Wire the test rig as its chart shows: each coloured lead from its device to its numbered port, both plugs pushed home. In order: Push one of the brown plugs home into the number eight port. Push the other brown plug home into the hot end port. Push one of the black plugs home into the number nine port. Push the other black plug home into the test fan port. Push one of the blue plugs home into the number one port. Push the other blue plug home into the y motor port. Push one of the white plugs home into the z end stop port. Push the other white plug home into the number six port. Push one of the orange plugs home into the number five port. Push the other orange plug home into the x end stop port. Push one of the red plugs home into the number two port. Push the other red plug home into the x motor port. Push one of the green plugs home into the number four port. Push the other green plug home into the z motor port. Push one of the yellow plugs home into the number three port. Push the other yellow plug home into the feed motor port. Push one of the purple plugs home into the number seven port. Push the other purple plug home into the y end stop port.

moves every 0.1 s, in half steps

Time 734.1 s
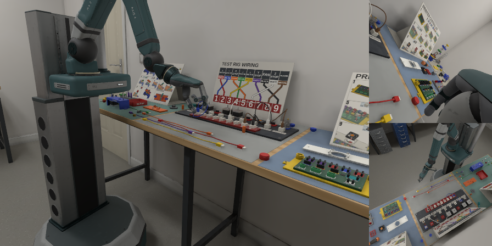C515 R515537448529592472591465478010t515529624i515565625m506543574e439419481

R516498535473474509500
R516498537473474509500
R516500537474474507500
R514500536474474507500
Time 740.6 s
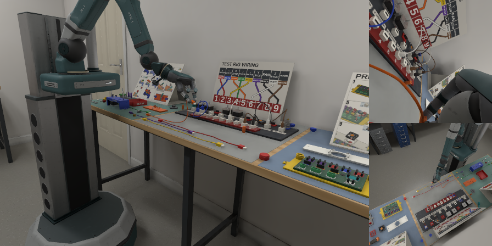C515 R507536481536581453592477531000t511536625i516558626m506545564e426419501

B445501489
B454500490
B468500494
B484500496
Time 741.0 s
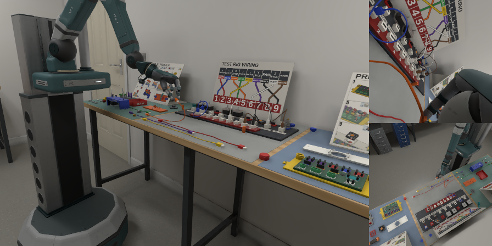C515 R492535488535580452593477529000t511536625i516558626m506545564e410419511

hold
hold
hold
hold
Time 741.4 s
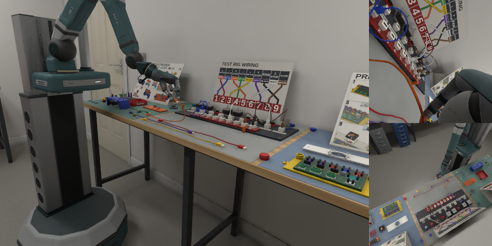C515 R492536488535581452593477528000t511536625i516558626m506545564e409419511

hold
hold
R503500500
R511498503509504498500
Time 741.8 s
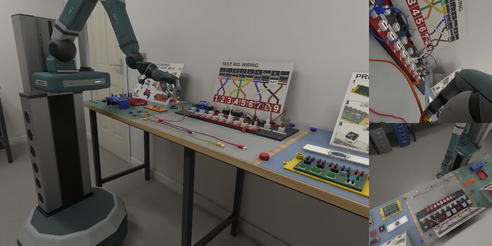C515 R492536488535581452593477528000t511536625i516558626m506545564e409419511

R522498507519508496500
R532500511526512495500
R540498514531514496500
R543498514534516496500
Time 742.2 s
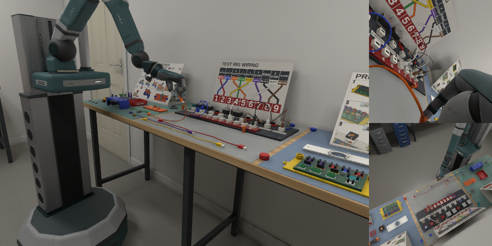C515 R499536491533588465594470514000t511536625i516558626m506545564e411420512

R546498515534518496500
R546498515533518494500
R545498516533518494500
R545500516534518496500t503511497
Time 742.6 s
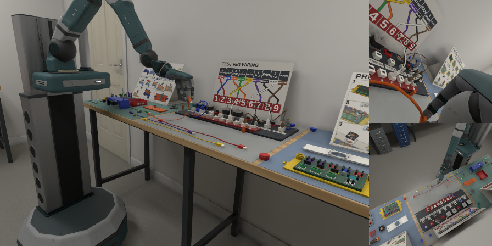C515 R508536494532593483594467494000t511536625i516558626m506545564e414423512

R545500516534520496500
R545500516533520494500
R545498516533520494500
R543500514534520496500
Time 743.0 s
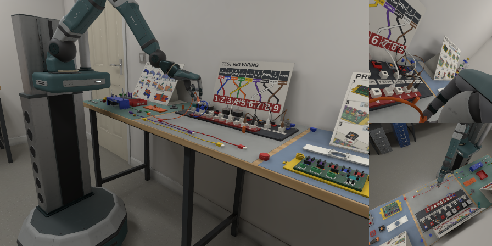C515 R518536498533594501591468473000t511536625i516558626m506545564e418426512

R545500513533520497500
R543500514533520497500t502513496i502488496
R543500514531520496500t502511497i502489497m500500499
R543500514531520496500t503512496
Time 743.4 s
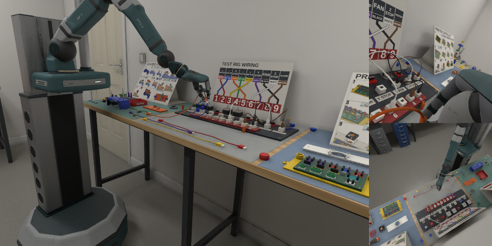C515 R527536502536591518585475454000t511537625i516558627m506545564e423430513

R545500516533520497500
R545504516533520497500
R543508514533522497500t503511497i502488496
R543516514533522497500t503512496i502486495
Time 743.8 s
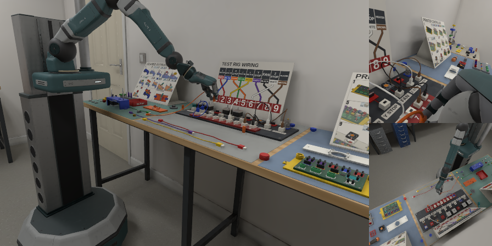C515 R536537506541585533577487437000t511537625i517558627m506545564e427435514

R543524514533520497500t503511497i502488496
R540538514530520497500t503513497i501487496
R538548511527518497500t503512497i501489496
R529550508523514498500t503513496i501487496
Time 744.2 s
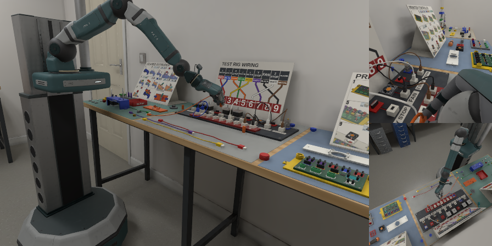C515 R545544510547577544567500426000t510537625i516558627m506545563e434444514

R522544507516512499500t503510497i501489497
R511526503510506499500
hold
Ri502489496m500500501
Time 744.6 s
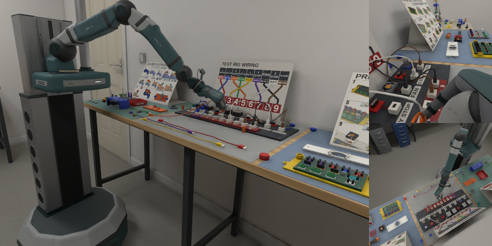C515 R547549511549574546564505423000t510537625i516558627m506545563e437450514

R499500499
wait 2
R500500500500500500500
hold
R501500499
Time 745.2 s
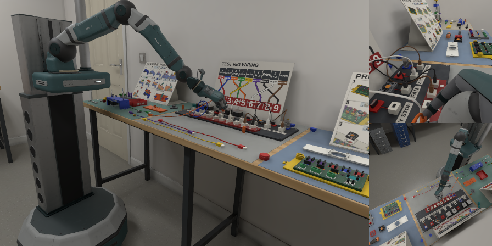C515 R547549510549574546564505423000t510536625i516558626m506545564e437450514

hold
hold
hold
R498502504506504503500
R500504508511508506500
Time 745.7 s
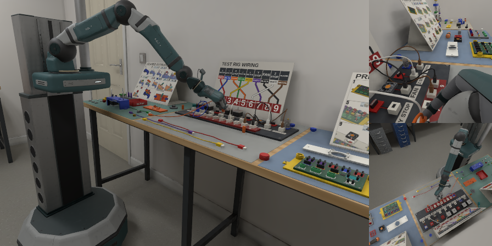C515 R547549511549573547563506423000t510536625i516558626m506545564e437450514

R501506510515510508500
R501506510515510508500
R501506510515510508500
R500510508515510508500
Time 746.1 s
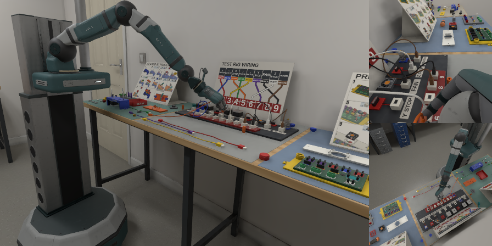C515 R547551513549571551557518420000t510536625i516558626m506545564e438451515

R500520506511508506500
R500526503506504503500
R500520503503502503500
R500508500
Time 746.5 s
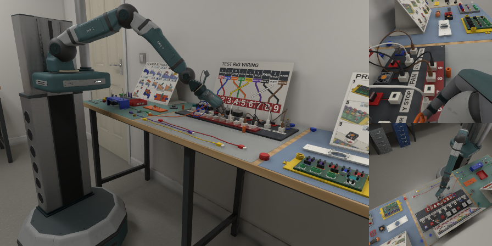C515 R547555514548570552553524419000t510536625i516558626m506545564e439454516

hold
R499500499
hold
R500504500
R500506497501502499500
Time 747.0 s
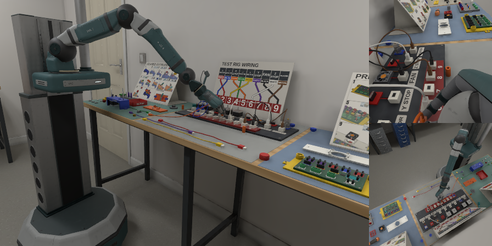C515 R547555514548570552553524419000t510536625i516558626m506545564e439454516

R500510497
R500510500
R499508501
Rt503512497
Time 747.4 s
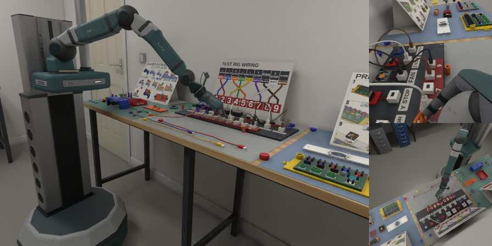C515 R547556514549569552552525418000t510536625i516557626m506545564e440455515

Rt504514496i502488496m500500499
Rt504515495i502487495
Rt504518494i502484494
R504506504t505526490i504476490
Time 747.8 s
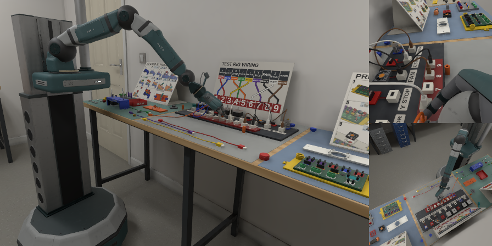C515 R547557514549569552552524418000t511537625i516557626m506545564e440455515

R507510507500498500500t506536483i506465482
R507512507t507538481i507464480
R504514504t509538481
R500516503i506466481m500500499
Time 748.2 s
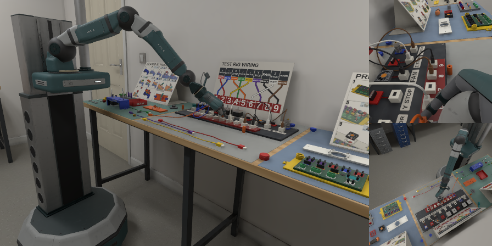C515 R548557515549569553553524419000t508537624i517555626m506545564e440456516

R494516500
R493518498
hold
R500520503
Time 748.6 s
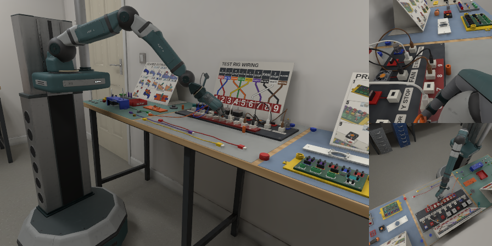C515 R547557514550569552553524418000t508537625i517555626m506545563e440456515

R504520507
R505522509t511538481i505468482
Ri506467481
R497524503
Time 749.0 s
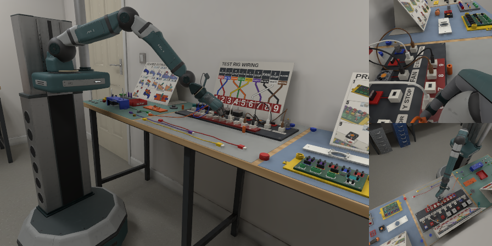C515 R548557515550569553553524419000t507537624i518553625m506545563e440457516

R493524498
R492526500
R494526503
R497528506
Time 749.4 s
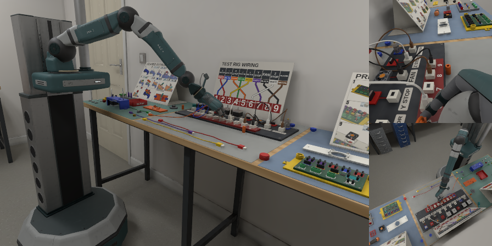C515 R547557514550569552553524418000t507536625i517553625m506545563e440457515

R498528507
R500528506
R500528506
R500522506
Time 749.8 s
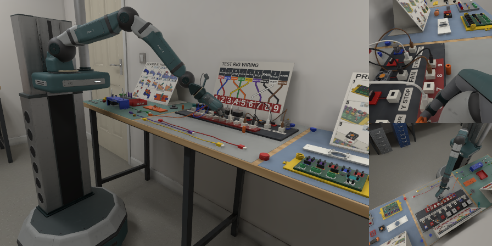C515 R548558514550569552553524418000t506536624i518552625m506545563e440457515

R503514506
R501506504
Rt520530487i504481487
R505504493t519525488i502493495
